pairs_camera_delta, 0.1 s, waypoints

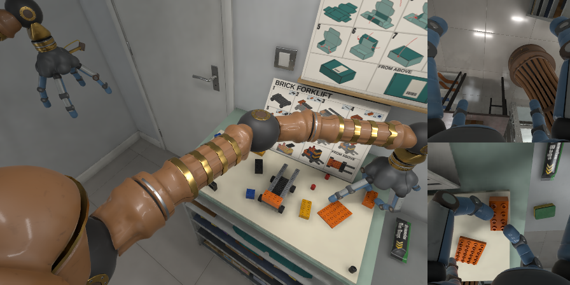R 550 185 748, 8 70 71, 10 71 -70, 30, tips 0 -25 163, 146 0 158, 0 25 163, -146 0 158. L -510 -173 811, 9 70 71, 95 -26 14, 195, tips 0 110 179, 110 0 179, 0 -110 179, -110 0 179. Base. Camera 748, -9 -69 -71

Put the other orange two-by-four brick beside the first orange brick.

R: position x=+0 y=+4 z=+3 rotation rx=+0.2 ry=+0.4 rz=+0.3 grip=+1 thumb thumb_x=+0 thumb_y=+0 thumb_z=+0 index index_x=+1 index_y=+0 index_z=-1 middle middle_x=+0 middle_y=+0 middle_z=+0 ring ring_x=-1 ring_y=+0 ring_z=+0 | L: position x=+0 y=+0 z=+0 rotation rx=+0.1 ry=+0.1 rz=-0.1 | base forward=+0 left=+0 turn_left=+0.0
